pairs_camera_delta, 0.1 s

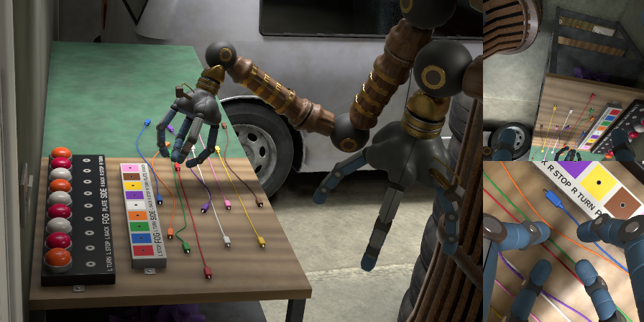R -161 -12 1894, -38 92 -7, -28 -5 96, 48, tips 0 -34 179, 34 0 178, 0 34 178, -34 0 178. L 231 96 1200, -18 80 57, -36 49 -79, 195, tips 0 110 179, 110 0 179, 0 -110 179, -110 0 179. Base. Camera 885, 10 -90 -42

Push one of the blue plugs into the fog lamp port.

R: position x=-3 y=+24 z=-13 rotation rx=+1.5 ry=-0.4 rz=-1.2 grip=+1 thumb thumb_x=+0 thumb_y=+0 thumb_z=-1 index index_x=+0 index_y=+0 index_z=+0 middle middle_x=+0 middle_y=+0 middle_z=+0 ring ring_x=+0 ring_y=+0 ring_z=+0 | L: position x=+0 y=+0 z=+0 | base forward=+0 left=+0 turn_left=+0.0
